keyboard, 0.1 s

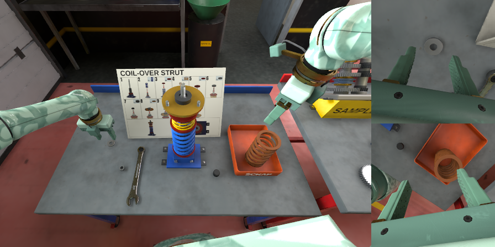R 242 331 291, -8 99 7, 64 0 77, 70. L -333 582 370, 0 100 1, 100 0 0, 52. Base. Head -10 53. Camera 639, 0 80 60, 100 0 0

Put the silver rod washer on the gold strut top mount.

L> f4
